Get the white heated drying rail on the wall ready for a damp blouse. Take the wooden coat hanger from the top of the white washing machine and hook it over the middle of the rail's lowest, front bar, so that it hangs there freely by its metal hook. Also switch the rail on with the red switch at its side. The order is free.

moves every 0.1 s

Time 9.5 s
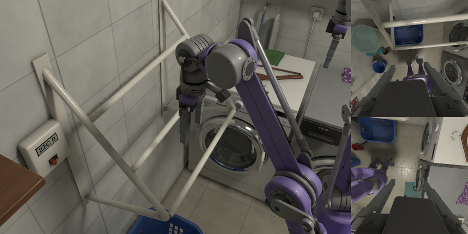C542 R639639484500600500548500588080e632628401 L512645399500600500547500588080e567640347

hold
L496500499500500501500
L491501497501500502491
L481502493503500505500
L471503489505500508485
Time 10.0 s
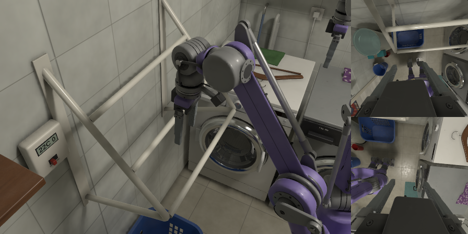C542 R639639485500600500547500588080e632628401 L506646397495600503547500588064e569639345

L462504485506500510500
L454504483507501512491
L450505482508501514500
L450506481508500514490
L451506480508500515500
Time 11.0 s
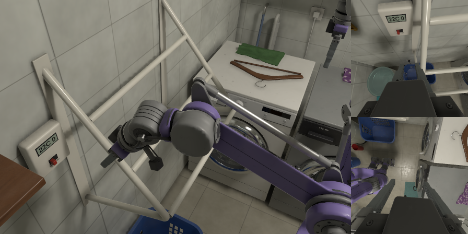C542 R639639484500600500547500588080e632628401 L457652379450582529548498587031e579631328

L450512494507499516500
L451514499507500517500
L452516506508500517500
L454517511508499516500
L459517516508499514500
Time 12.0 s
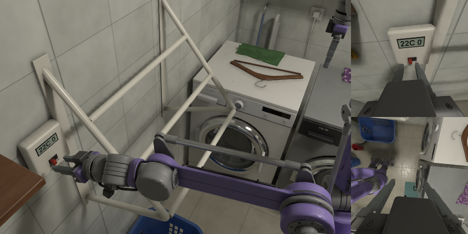C542 R639639484500600500548500588080e632628401 L418666387421543543548500588031e568635330

L499500501500500501500
hold
hold
L500500500
L498502501
L496503503
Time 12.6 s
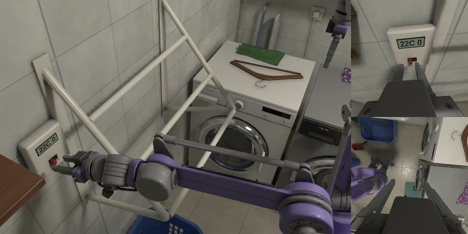C542 R639639484500600500547500588080e632628401 L418667387420542543548500588031e567635330

L493505506
L490507507
L489508508
L490507509
L493504509
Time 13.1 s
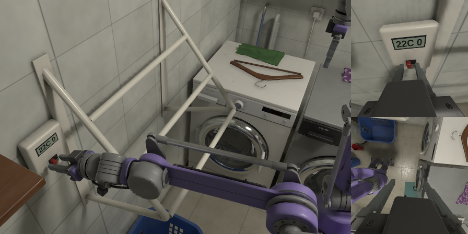C542 R639639484500600500547500588080e632628401 L413670392420542543548500588031e562638333

L497502508
L501501508
L504501509
L505500509
L505500509
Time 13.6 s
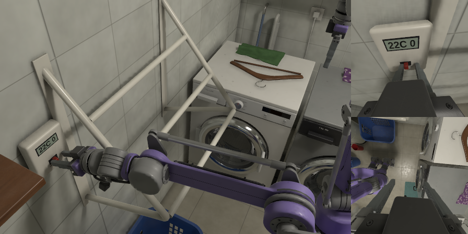C542 R639639484500600500547500588080e632628401 L414671396420542543548500588031e561639334

L503500506
L502500503
hold
hold
hold
L503499500
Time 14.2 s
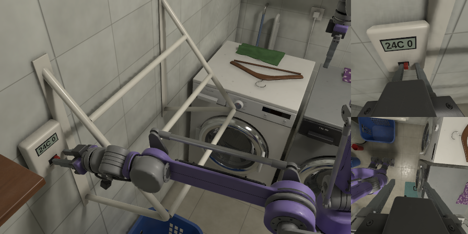C542 R639639484500600500547500588080e632628401 L414671397420542543547500588031e562639334

L505498498501500499500
L509496493
L513493486500500500500
L518491477
L522490470
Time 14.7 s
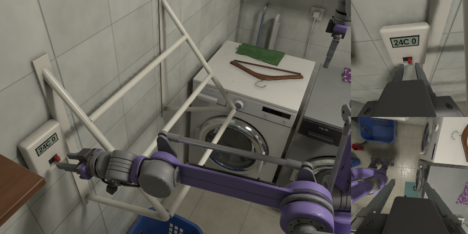C542 R639639484500600500547500588080e632628401 L421667389420542543547500588031e568635331

L526490464
L528490460
L529489458
L529489459
L526490463
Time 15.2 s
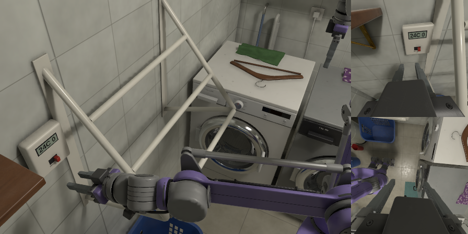C542 R639639484500600500547500588080e632628401 L436662367420542543547500588031e587629324

L522492468
L515495477
L509497486
L504499494
L501500498
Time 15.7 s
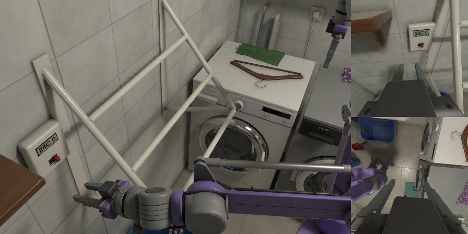C542 R639639484500600500547500588080e632628401 L442659358420542543547500588031e595627323

hold
hold
R499504505500502500500
R498508511501504500500
R496515520502507501500
R494521528503510501500
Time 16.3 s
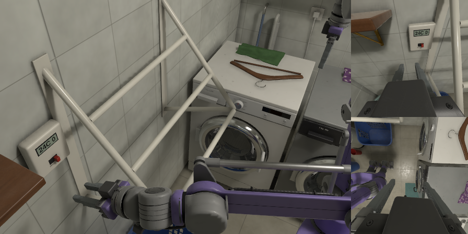C542 R638644491499600502554499584080e632628402 L442659358420542543547500588031e595627323

R493527536504513501500
R492531541504515501500
R492533543504515502500
R492533543505515502500
R492533542505516502500
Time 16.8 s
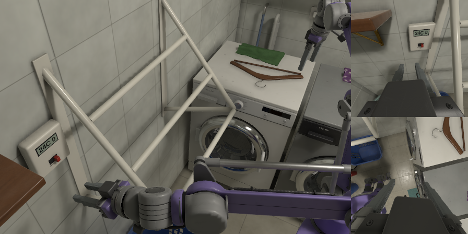C542 R634659511499600509573495568080e633629408 L442659358420542543547500588031e595627323

R492533542505516501500
R492533542505515501500
R492533542505515502500
R493533542505516502500
R493534541505516502500
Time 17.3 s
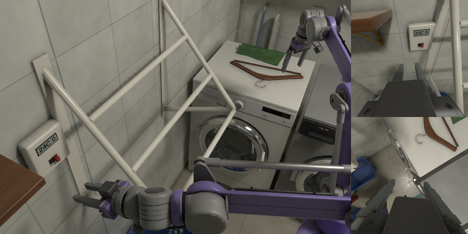C542 R630679536500598519591492540080e633631420 L442659358420542543547500588031e595627323

R492534541505515501500
R492534541505515501500
R493534541505516502500
R493535541505516502500
R493535540505515502500
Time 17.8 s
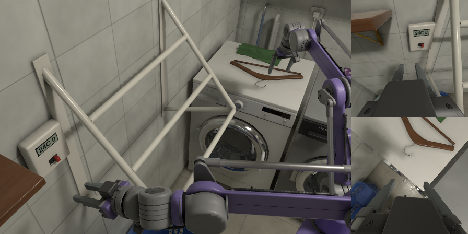C542 R627696556504597526599493513080e631638436 L442659358420542543547500588031e595627323

R493535540505515502500
R493535539506515502500
R493535539506516502500
R493536539506516502500
R494536539506515502500
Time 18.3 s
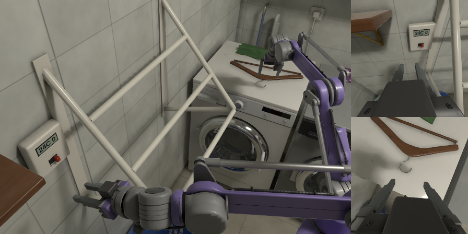C542 R623716577509594534599496484080e629651453 L442659358420542543547500588031e595627323

R495532534505513502500
R495527529504512502500
R496519520503508501500
R498512511503505501500
R500505505
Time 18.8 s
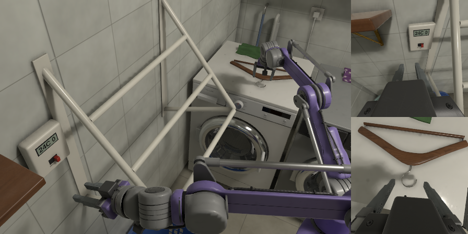C542 R621729591513591538594501465080e628665464 L442660358420542543547500588031e595627323

R500501502
R500500501
hold
R500500500
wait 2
R500503501
R501507502
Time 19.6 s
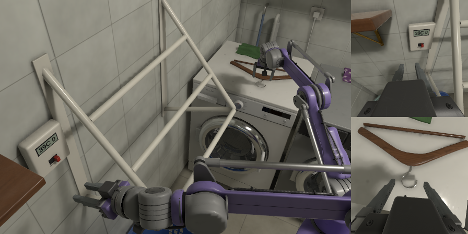C542 R621730592513591539594501465080e628665465 L442660358420542543547500588031e595627323

R501513503
R501518504
R501520505500501499500
R502520505
R501517504500500500500
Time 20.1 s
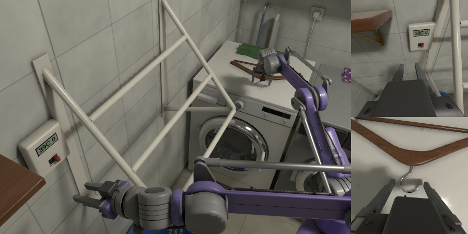C542 R622740594514591538593500464080e627670467 L442660358420542543547500588031e595627323

R501511502
R500507501
R500504501
hold
R500502500500500500460
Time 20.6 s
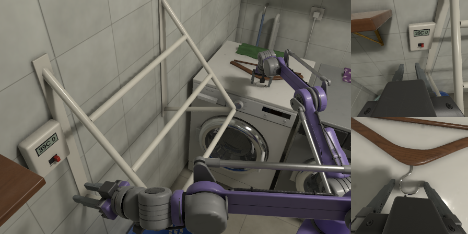C542 R622742595514591539593500464080e627671468 L442660358420542543547500588031e595627323

R500502500500500500460
R500502500500500501460
R500502500500500501460
R498502501500500501460
R498502501500500500490
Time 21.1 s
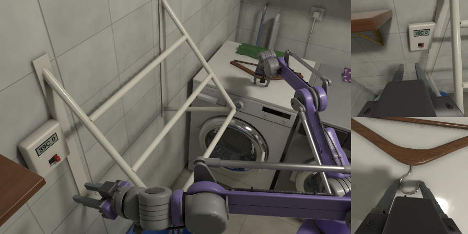C542 R622742594514591539593500464058e627671468 L442660358420542543547500588031e595627323

R498502501500500500490
R499502501500499501490
hold
R499502501500500500500
hold
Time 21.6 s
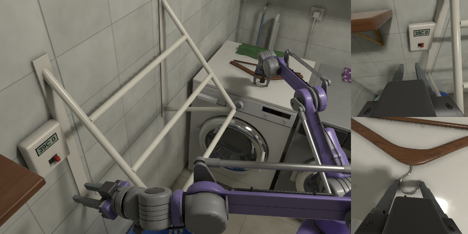C542 R622742594514591539593500464057e627671468 L442660358420542543547500588031e595627323

hold
hold
R500498499
R500494498
R501483495
R502472490
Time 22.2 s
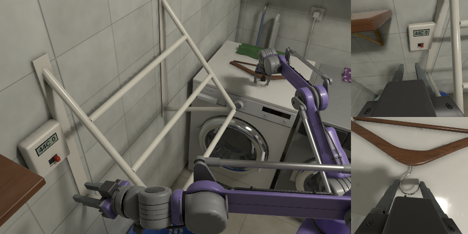C542 R622737593514591538593501464058e627669467 L442659359420542543547500588031e595627323

R502462486
R502455484
R502452483
R502451483
R502450483
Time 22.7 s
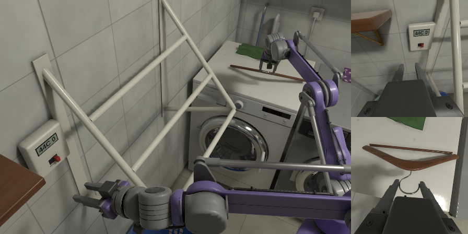C542 R623713584514591538593501464058e628657458 L442659358420542543547500588031e595627323

R503451483
R502454484
R502458486
R502464488
R502471490
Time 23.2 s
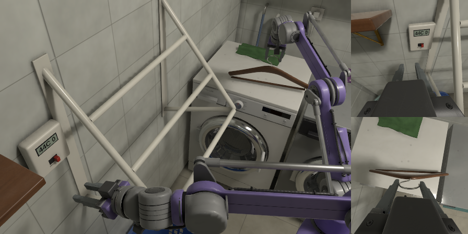C542 R624692577514591538593500464057e629650452 L442660358420542543547500588031e595627323

R501480493
R501488496
R500494498
hold
hold
hold
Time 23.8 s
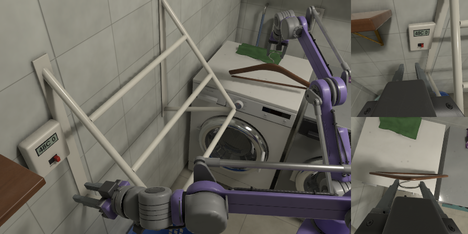C542 R624685575514591538593500464057e629649451 L442659358420542543547500588031e595627323

R500498496500498500500
R500496490499495500500
R500494480499491500500
R499493471498488499500
R499492463497485498500
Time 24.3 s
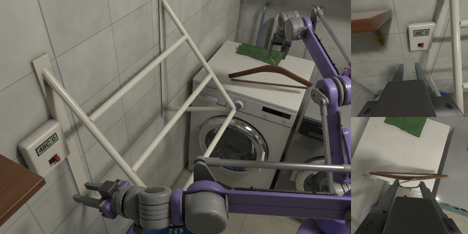C542 R624683567510592538597500476057e630642442 L442659358420542543547500588031e595627323

R498494459496483498500
R498497458496482497500
R498499459495482497500
R497501460495482497500
R495502462495482497500
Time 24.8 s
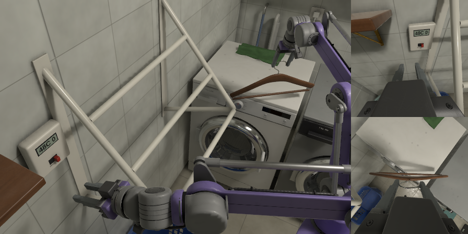C542 R622682545502594533599494510057e631632421 L442660358420542543547500588031e595627323

R494503462495482496500
R492504463494482496500
R491504464494482497500
R489504465495482497500
R487504465495482497500
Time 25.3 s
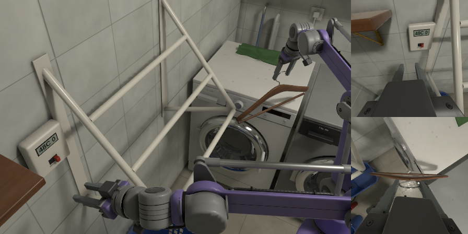C542 R618684525498597524590491544057e632629407 L442659358420542543547500588031e595627323

R485504465495482497500
R484504465496482498500
R482503465496482498500
R480503464496482498500
R479504465497482499500
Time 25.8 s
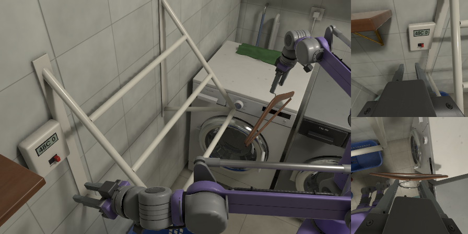C542 R608686506496599515569492572057e634627395 L442659358420542543547500588031e595627323

R478505464497482499500
R477505464497481499500
R477505465498481500500
R476505465498481500500
R476506466498482500500
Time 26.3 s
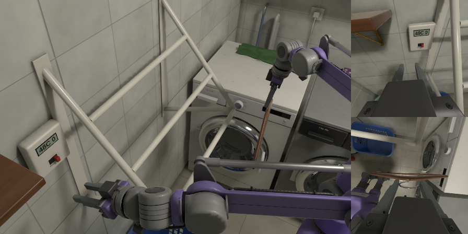C542 R597689489493599510543494590057e639628385 L442660358420542543547500588031e595627323

R476508467498482500500
R476509468498481500500
R476509469498481500500
R476510470498481500500
R476511471498481501500
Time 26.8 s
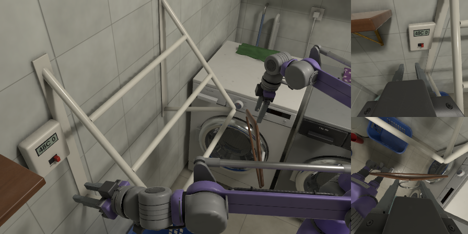C542 R582695470492600503505497600057e646628382 L442659358420542543547500588031e595627323

R476512472498481501500
R476512473498481501500
R475512474499481500500
R475513474499482500500
R475513474498482501500
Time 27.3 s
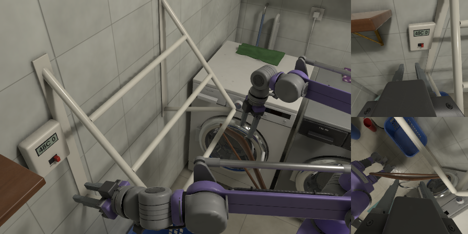C542 R569701455491600498470499595057e649628385 L442659358420542543547500588031e595627323

R475512475498481501500
R474511476498481501500
R473511475499481500500
R473511475499481501500
R473510476499482501500
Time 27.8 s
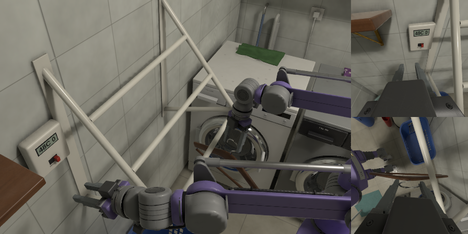C542 R554708442492599492438501579057e646627393 L442660358420542543547500588031e595627323

R475508479499484501500
R478506482499486501500
R485503487499490501500
R491502492500494501500
R496501497
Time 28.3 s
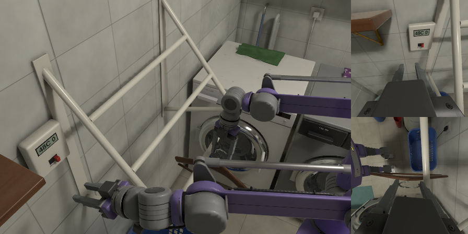C542 R544711434493599489423501563057e641627397 L442660358420542543547500588031e595627323

R498500499500499500500
hold
hold
hold
R498500502500499501500
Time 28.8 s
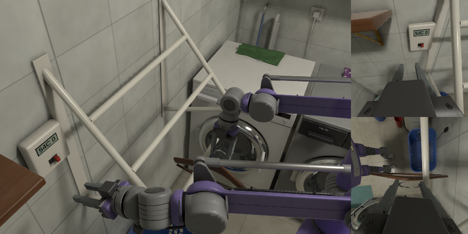C542 R543711433493599489422501562057e641627398 L442660358420542543547500588031e595627323

R496500504
R492501507499499501500
R489502509499498501500
R487503510499497501500
R487505510500497501500
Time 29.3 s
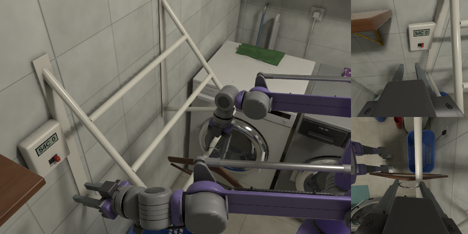C542 R538713438491599487419500559057e636627400 L442660358420542543547500588031e595627323

R488508509500497500500
R489510508500498500500
R491511506500498500500
R492511505
R495510503500499500500
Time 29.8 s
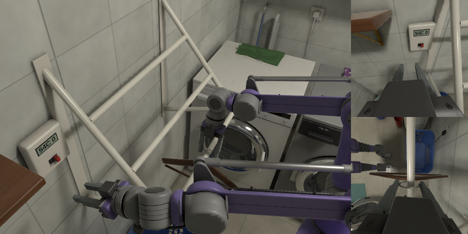C542 R533718441492599487417500556057e628629404 L442660358420542543547500588031e595627323

R497510502
R498509501
R499507500
R500504500
R500503500
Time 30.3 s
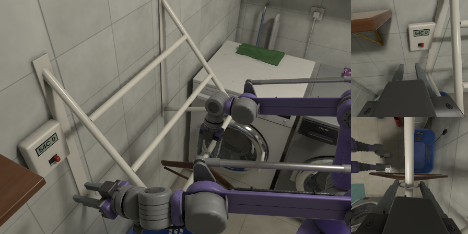C542 R532722442492599487417500555057e626629405 L442660358420542543547500588031e595627323

hold
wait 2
R500501500500499500523
hold
R500501500500500500500
hold
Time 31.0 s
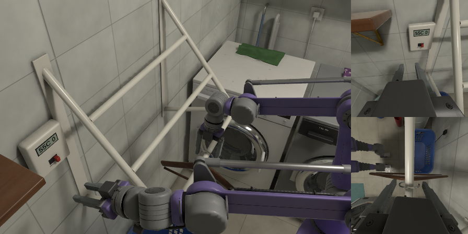C542 R532723442492599487416500555079e626629405 L442660358420542543547500588031e595627323

hold
hold
R500498500
R500495501
R501490501
R502484502
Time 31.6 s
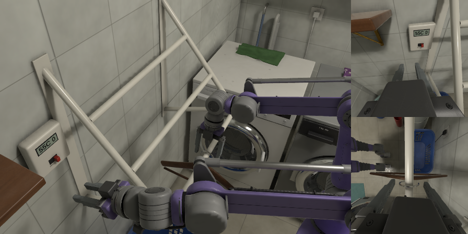C542 R532721442492599487416500555080e627629404 L442660358420542543547500588031e595627323

R505478502
R509474500
R515470497
R521468494
R524470493
